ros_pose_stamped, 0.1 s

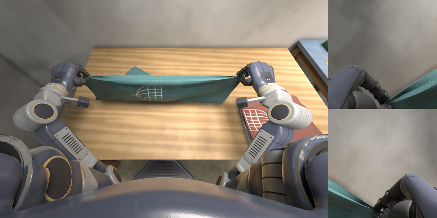R 458 -305 1041, 63 0 -78, 78 0 63, 0, tips 15 36 125, 21 52 126, 2 50 126, -12 47 122, -27 49 109. L 456 312 1041, 62 0 -79, -79 -1 -62, 1, tips 16 -35 125, 21 -51 126, 9 -51 127, -12 -47 122, -28 -49 109. Base. Head 0 62. Camera 98 1 1433, 47 0 -88, 0 -100 0
right_pose: {position: {x: 0.4577, y: -0.3055, z: 1.0412}, orientation: {x: 0.667, y: 0.667, z: 0.237, w: 0.233}}
right_gripper: {position: 0.0000}
right_thumb: {thumb_x: 0.0155, thumb_y: 0.0358, thumb_z: 0.1247}
right_index: {index_x: 0.0210, index_y: 0.0518, index_z: 0.1261}
right_middle: {middle_x: 0.0024, middle_y: 0.0497, middle_z: 0.1261}
right_ring: {ring_x: -0.0124, ring_y: 0.0468, ring_z: 0.1220}
right_little: {little_x: -0.0272, little_y: 0.0491, little_z: 0.1094}
left_pose: {position: {x: 0.4563, y: 0.3116, z: 1.0410}, orientation: {x: -0.671, y: 0.666, z: -0.231, w: 0.231}}
left_gripper: {position: 0.0014}
left_thumb: {thumb_x: 0.0158, thumb_y: -0.0346, thumb_z: 0.1248}
left_index: {index_x: 0.0210, index_y: -0.0507, index_z: 0.1258}
left_middle: {middle_x: 0.0088, middle_y: -0.0513, middle_z: 0.1268}
left_ring: {ring_x: -0.0123, ring_y: -0.0473, ring_z: 0.1219}
left_little: {little_x: -0.0280, little_y: -0.0491, little_z: 0.1095}
base: {forward: 0.0000, left: 0.0000, turn_left: 0.000}
head: {pan: -0.001, tilt: 1.080}

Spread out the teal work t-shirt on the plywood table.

right_pose: {position: {x: 0.4426, y: -0.3065, z: 1.0277}, orientation: {x: 0.668, y: 0.668, z: 0.234, w: 0.230}}
right_thumb: {thumb_x: 0.0197, thumb_y: 0.0729, thumb_z: 0.1064}
right_index: {index_x: 0.0186, index_y: 0.0290, index_z: 0.1152}
right_middle: {middle_x: 0.0052, middle_y: 0.0380, middle_z: 0.1193}
right_ring: {ring_x: -0.0124, ring_y: 0.0467, ring_z: 0.1220}
right_little: {little_x: -0.0271, little_y: 0.0491, little_z: 0.1094}
left_pose: {position: {x: 0.4404, y: 0.3116, z: 1.0275}, orientation: {x: -0.671, y: 0.666, z: -0.231, w: 0.231}}
left_gripper: {position: 0.0000}
left_thumb: {thumb_x: 0.0200, thumb_y: -0.0718, thumb_z: 0.1068}
left_index: {index_x: 0.0188, index_y: -0.0288, index_z: 0.1155}
left_middle: {middle_x: 0.0054, middle_y: -0.0383, middle_z: 0.1195}
left_ring: {ring_x: -0.0123, ring_y: -0.0475, ring_z: 0.1219}
left_little: {little_x: -0.0279, little_y: -0.0491, little_z: 0.1094}
base: {forward: -0.0001, left: 0.0000, turn_left: 0.000}
